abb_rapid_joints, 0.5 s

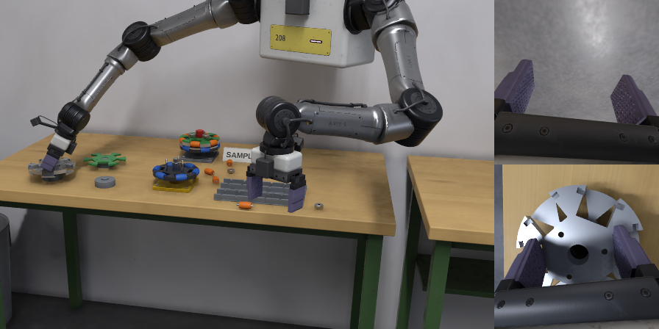R joints 52 61 -99 54 60 -24 -112, 491 -675 58, 37 -34 -86, -68 -74 0, 80. L joints 44 37 -46 86 54 -98 32, 563 290 210, 0 0 -100, 0 100 0, 94. Torso joints 530. Base. Camera 1467 963 645, -73 -61 -31, -64 76 2
T_ROB_R: MoveAbsJ [52.0,60.7,-99.3,54.0,60.2,-24.3,-112.2], vmax, fine, tool0;
T_ROB_R: g_MoveTo 79.8;
T_ROB_L: MoveAbsJ [44.2,36.8,-45.9,85.5,53.7,-97.6,32.1], vmax, fine, tool0;
T_ROB_L: g_MoveTo 94.0;
Set_torso [530.3];
Set_base [0.0,0.0,0.0];

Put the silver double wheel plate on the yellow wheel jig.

T_ROB_R: MoveAbsJ [54.6,68.8,-95.2,83.3,39.4,-43.7,-89.2], vmax, fine, tool0;
T_ROB_R: g_MoveTo 59.6;
T_ROB_L: MoveAbsJ [44.3,36.7,-45.9,85.4,53.7,-97.5,32.1], vmax, fine, tool0;
Set_base [-0.1,0.2,0.0];
